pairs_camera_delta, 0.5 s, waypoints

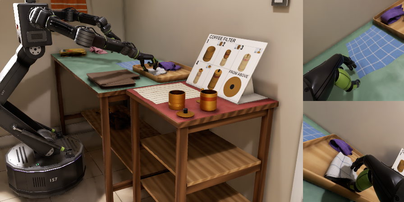R -4 -195 1942, 33 84 44, 85 -47 24, 35, tips 15 22 125, 24 72 125, 6 72 125, -10 41 65, -21 39 59. L -261 -361 2277, -4 99 14, -88 3 -48, 38, tips 15 -20 124, 24 -73 125, 6 -73 125, -10 -40 66, -21 -39 59. Base. Camera 1243, -1 -95 -31

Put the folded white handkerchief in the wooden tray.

R: position x=-2 y=-44 z=-6 rotation rx=-4.2 ry=-4.5 rz=+9.4 grip=+1 thumb thumb_x=+0 thumb_y=+0 thumb_z=+0 index index_x=+0 index_y=+0 index_z=+0 middle middle_x=+0 middle_y=+1 middle_z=+1 ring ring_x=+0 ring_y=+0 ring_z=+0 little little_x=+0 little_y=+0 little_z=+0 | L: position x=+0 y=+0 z=+0 grip=+1 thumb thumb_x=+0 thumb_y=+0 thumb_z=+0 middle middle_x=+0 middle_y=+1 middle_z=+0 ring ring_x=+0 ring_y=+0 ring_z=+0 little little_x=+0 little_y=+0 little_z=+0
